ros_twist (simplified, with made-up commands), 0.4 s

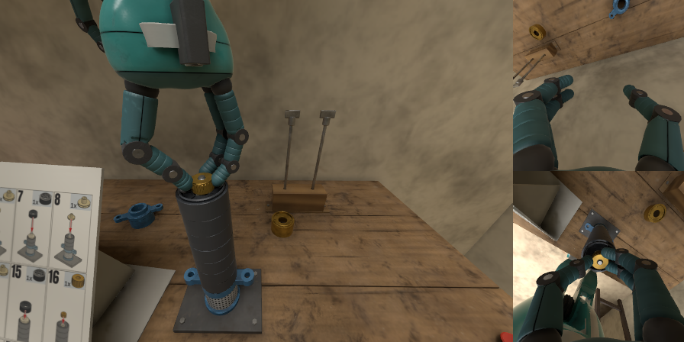R 362 63 261, 0 1 -100, 60 -80 -1, 13, tips 0 -16 144, 12 12 145, -12 16 146. L 578 233 393, 35 -16 -92, 38 92 -2, 73, tips 0 46 145, 12 -44 146, -12 -45 147. Base. Head 0 29. Camera 199 0 355, 88 0 -48, 0 -100 0

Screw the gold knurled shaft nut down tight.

right_twist: {linear: {x: 0.001, y: -0.002, z: 0.000}, angular: {x: 0.00, y: 0.00, z: -0.27}}
right_gripper: {position: 0.000}
right_thumb: {thumb_x: 0.000, thumb_y: 0.000, thumb_z: 0.000}
right_index: {index_x: 0.000, index_y: 0.003, index_z: 0.001}
right_middle: {middle_x: 0.000, middle_y: -0.003, middle_z: 0.000}
left_twist: {linear: {x: 0.000, y: 0.000, z: 0.000}, angular: {x: 0.00, y: 0.00, z: 0.00}}
left_gripper: {position: 0.073}
left_thumb: {thumb_x: 0.000, thumb_y: 0.000, thumb_z: 0.000}
left_index: {index_x: 0.000, index_y: 0.000, index_z: 0.000}
left_middle: {middle_x: 0.000, middle_y: 0.000, middle_z: 0.000}
cmd_vel: {linear: {x: 0.000, y: 0.000}, angular: {z: 0.000}}
head: {pan: 0.00, tilt: 0.00}
